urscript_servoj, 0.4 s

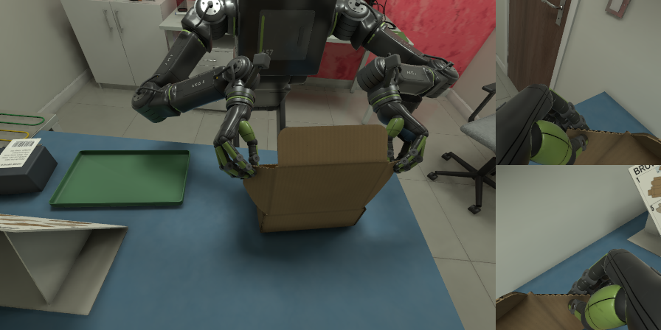R joints 51 36 -50 124 8 -95 128, 553 -145 998, 68 45 -58, 55 -83 0, 0, tips 15 42 123, 21 52 126, 4 57 125, -13 63 121, -27 51 109. L joints 64 46 -66 124 16 -89 140, 559 159 998, 68 -46 -57, -57 -82 -1, 0, tips 14 -42 122, 22 -52 124, 5 -58 125, -12 -65 121, -28 -53 109. Torso joints 367. Base. Camera 883 -204 1367, -68 10 -73, 10 99 4
servoj([0.8878, 0.6336, -0.8648, 2.1671, 0.1481, -1.6578, 2.2375]) # right
rq_move(255) # right
set_thumb([0.015, 0.042, 0.123]) # right
set_index([0.021, 0.052, 0.126]) # right
set_middle([0.004, 0.057, 0.125]) # right
set_ring([-0.013, 0.063, 0.121]) # right
set_little([-0.027, 0.051, 0.109]) # right
servoj([1.1257, 0.7980, -1.1455, 2.1579, 0.2858, -1.5452, 2.4463]) # left
rq_move(255) # left
set_thumb([0.014, -0.042, 0.122]) # left
set_index([0.022, -0.052, 0.124]) # left
set_middle([0.005, -0.058, 0.125]) # left
set_ring([-0.012, -0.065, 0.121]) # left
set_little([-0.028, -0.053, 0.109]) # left
set_torso([0.367])
set_base([0.000, 0.000, 0.0000])

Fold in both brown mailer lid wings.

servoj([0.8992, 0.4403, -0.9795, 2.1613, -0.0947, -1.9627, 2.3656]) # right
set_thumb([0.022, 0.077, 0.102]) # right
set_index([0.019, 0.028, 0.113]) # right
set_middle([0.005, 0.044, 0.119]) # right
set_ring([-0.012, 0.058, 0.119]) # right
servoj([1.1118, 0.5907, -1.2056, 2.1717, 0.1153, -1.9130, 2.6008]) # left
set_thumb([0.020, -0.073, 0.105]) # left
set_index([0.019, -0.030, 0.113]) # left
set_middle([0.005, -0.044, 0.119]) # left
set_ring([-0.012, -0.059, 0.119]) # left
set_little([-0.028, -0.051, 0.109]) # left
set_base([0.000, 0.000, -0.0001])
